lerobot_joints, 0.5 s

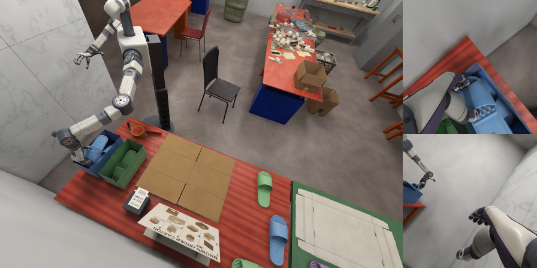R joints 61 78 -96 98 26 44 41, 504 -268 250, 42 66 -62, 33 52 79, 80, tips 15 -1 125, 21 95 126, 4 94 125, -13 95 122, -28 95 107. L joints 57 71 -58 53 80 -81 28, 474 644 194, -37 -40 -84, -56 -62 55, 50, tips 15 -15 124, 21 -82 125, 4 -78 125, -13 -84 121, -28 -78 109. Torso joints 791. Base. Camera 59 1301 1141, -29 -51 -81, -93 35 11
{"right_j1.pos": 61.3, "right_j2.pos": 77.8, "right_j3.pos": -96.2, "right_j4.pos": 98.3, "right_j5.pos": 26.1, "right_j6.pos": 44.3, "right_j7.pos": 41.2, "right_grip.pos": 84, "right_thumb_x.pos": 15.4, "right_thumb_y.pos": -0.7, "right_thumb_z.pos": 124.7, "right_index_x.pos": 20.9, "right_index_y.pos": 94.7, "right_index_z.pos": 125.6, "right_middle_x.pos": 4.1, "right_middle_y.pos": 94.5, "right_middle_z.pos": 125.4, "right_ring_x.pos": -12.5, "right_ring_y.pos": 95.0, "right_ring_z.pos": 121.9, "right_little_x.pos": -27.9, "right_little_y.pos": 95.5, "right_little_z.pos": 106.7, "left_j1.pos": 57.2, "left_j2.pos": 70.7, "left_j3.pos": -58.3, "left_j4.pos": 53.2, "left_j5.pos": 79.6, "left_j6.pos": -80.8, "left_j7.pos": 27.9, "left_grip.pos": 52, "left_thumb_x.pos": 15.0, "left_thumb_y.pos": -15.4, "left_thumb_z.pos": 124.3, "left_index_x.pos": 20.9, "left_index_y.pos": -82.2, "left_index_z.pos": 125.1, "left_middle_x.pos": 4.2, "left_middle_y.pos": -78.4, "left_middle_z.pos": 125.0, "left_ring_x.pos": -12.8, "left_ring_y.pos": -84.1, "left_ring_z.pos": 121.3, "left_little_x.pos": -28.0, "left_little_y.pos": -78.5, "left_little_z.pos": 109.3, "t1.pos": 791.1, "forward.pos": 0.0, "left.pos": 0.0, "turn_left.pos": 0.0}

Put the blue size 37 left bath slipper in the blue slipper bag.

{"right_j1.pos": 61.3, "right_j2.pos": 77.8, "right_j3.pos": -96.3, "right_j4.pos": 98.3, "right_j5.pos": 26.2, "right_j6.pos": 44.3, "right_j7.pos": 41.1, "right_grip.pos": 84, "right_thumb_x.pos": 15.3, "right_thumb_y.pos": -1.1, "right_thumb_z.pos": 125.0, "right_index_x.pos": 21.0, "right_index_y.pos": 94.5, "right_index_z.pos": 125.7, "right_middle_x.pos": 4.1, "right_middle_y.pos": 94.3, "right_middle_z.pos": 125.4, "right_ring_x.pos": -12.6, "right_ring_y.pos": 94.9, "right_ring_z.pos": 121.9, "right_little_x.pos": -27.9, "right_little_y.pos": 95.4, "right_little_z.pos": 106.9, "left_j1.pos": 49.4, "left_j2.pos": 63.2, "left_j3.pos": -58.1, "left_j4.pos": 42.3, "left_j5.pos": 80.5, "left_j6.pos": -70.1, "left_j7.pos": 23.5, "left_grip.pos": 38, "left_thumb_x.pos": 15.1, "left_thumb_y.pos": -22.5, "left_thumb_z.pos": 124.0, "left_index_x.pos": 20.9, "left_index_y.pos": -76.1, "left_index_z.pos": 125.0, "left_middle_x.pos": 4.2, "left_middle_y.pos": -79.4, "left_middle_z.pos": 125.0, "left_ring_x.pos": -12.8, "left_ring_y.pos": -83.4, "left_ring_z.pos": 121.2, "left_little_x.pos": -27.0, "left_little_y.pos": -77.5, "left_little_z.pos": 109.4, "t1.pos": 791.2, "forward.pos": -0.2, "left.pos": 0.2, "turn_left.pos": 0.0}
